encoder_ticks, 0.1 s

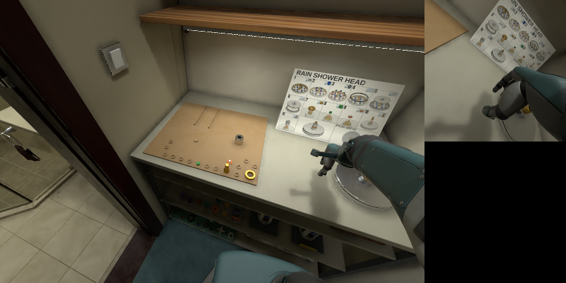R joints 17 -12 133 23 0, 449 -104 96, 0 -1 -100, 96 -29 0, 25, tips 15 19 124, 16 74 125, 6 43 73. Torso joints 478. Base. Camera 18 193 581, 68 17 -71, 24 -97 0
2242,1906,3558,2305,2043,25,15,19,124,16,74,125,6,43,73,478,0,0,2048

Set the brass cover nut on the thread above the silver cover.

2157,1877,3594,2300,2051,34,15,13,124,15,81,125,6,43,75,478,0,0,2048
